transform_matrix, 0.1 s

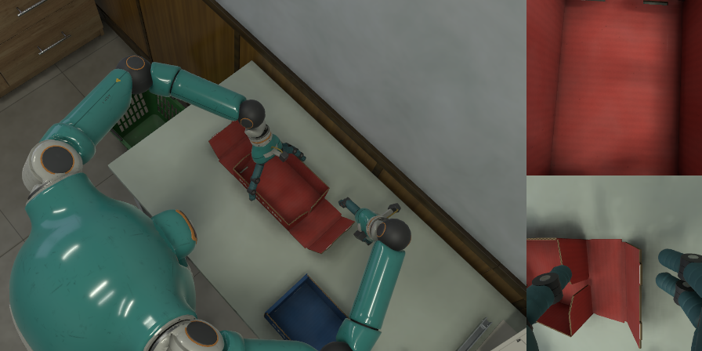R 557 -214 98, 18 47 -87, 5 -88 -47, 76, tips 0 -47 146, 12 46 147, -12 46 147. L 501 12 45, 5 -49 -87, -100 -6 -2, 126, tips 0 96 130, 12 -87 138, -12 -92 134. Base. Camera 27 -365 1401, 30 27 -91, 76 -65 5
right matrix: 0.983 0.046 0.176 0.557 -0.042 -0.883 0.468 -0.214 0.176 -0.468 -0.866 0.098; gripper: 0.076; thumb: 0.000 -0.047 0.146; index: 0.012 0.046 0.147; middle: -0.012 0.046 0.147
left matrix: 0.043 -0.998 0.049 0.501 -0.868 -0.062 -0.493 0.012 0.495 -0.021 -0.869 0.045; gripper: 0.126; thumb: 0.000 0.096 0.130; index: 0.012 -0.087 0.138; middle: -0.012 -0.092 0.134
base: 0.000 0.000 0.000

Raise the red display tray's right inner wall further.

right matrix: 0.985 0.050 0.164 0.556 -0.039 -0.869 0.494 -0.212 0.167 -0.493 -0.854 0.086; gripper: 0.080; thumb: 0.000 -0.049 0.146; index: 0.012 0.048 0.147; middle: -0.012 0.048 0.147
left matrix: 0.038 -0.998 0.055 0.501 -0.868 -0.060 -0.493 0.013 0.496 -0.029 -0.868 0.041; thumb: 0.000 0.093 0.133; middle: -0.012 -0.090 0.136
